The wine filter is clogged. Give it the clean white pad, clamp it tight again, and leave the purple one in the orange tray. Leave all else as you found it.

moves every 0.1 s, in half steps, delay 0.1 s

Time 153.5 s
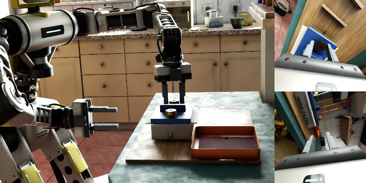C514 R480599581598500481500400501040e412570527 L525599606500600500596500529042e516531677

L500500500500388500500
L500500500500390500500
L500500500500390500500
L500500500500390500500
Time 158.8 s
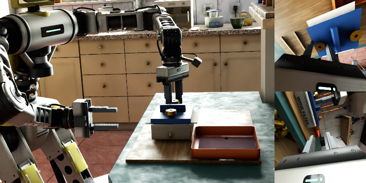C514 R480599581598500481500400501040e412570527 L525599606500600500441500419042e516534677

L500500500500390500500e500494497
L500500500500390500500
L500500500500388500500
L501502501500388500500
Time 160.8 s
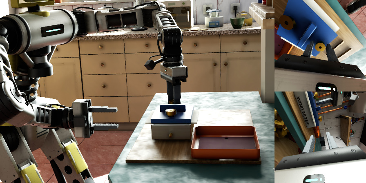C514 R480599581598500481500400501040e412570527 L525599606500600500462500592042e516530677

L500500500500390500500e499488499
L500500500500416500500
L500500500500458500500
hold
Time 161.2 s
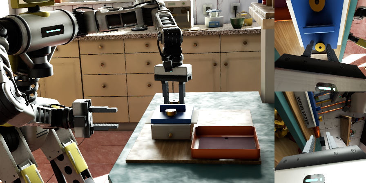C514 R480599581598500481501400501040e412570527 L525599606500600500408500540042e516529676

hold
L500500500500502500460
L500500500500500500460
L501500501500500500460
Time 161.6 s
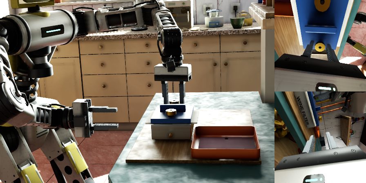C514 R480599581598500481500400501040e412570527 L525599606500600500407500536040e516529676

hold
L500500500500508500500
L500500500500546500500
L500500500500588500500
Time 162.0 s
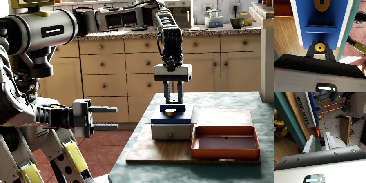C514 R480599581598500481500400501040e412570527 L525599606500600500407500538030e516529676

L500500500500606500500
L500500500500610500500
L500500500500612500500
L500500500500612500500
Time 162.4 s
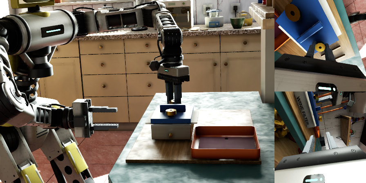C514 R480599581598500481500400501040e412570527 L525599606500600500466500594030e516531677

L500500500500610500500
L501500499500610500500
L501500499500610500500
L501500499500612500500e500498497
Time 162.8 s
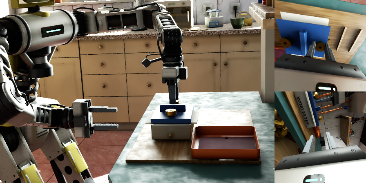C514 R480599581598500481500400501040e412570527 L525599607499600500537500593030e516532677

L501500499499612499500
L501500499499610499500
L500500497500610500500
L500500497500610500500
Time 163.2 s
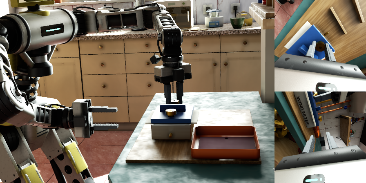C514 R480599581598500481500400501040e412570527 L525599607500600500594500534030e516532677

L500500497500612500500
L500500500500612500500
L499500499499610501500
L499500499500610500500
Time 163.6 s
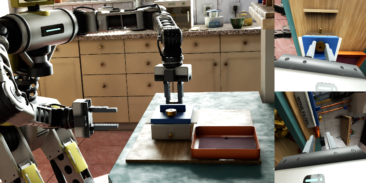C514 R480599581598500481501400501040e412570527 L525599607500600500588500453029e516533677

L499500499500612500500
L499500499500612500500
L499500499500610500500
Re500502500 L499500499500610500500e500496500
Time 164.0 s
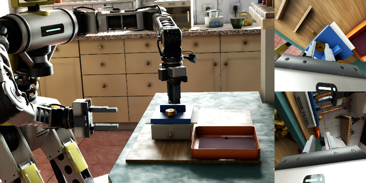C514 R480599581598500481501400501040e412570527 L525599607500600500525500403029e516534677

L499500499500612500500
L499500499500612500500
L499500499500610500500
L500500500501602501513
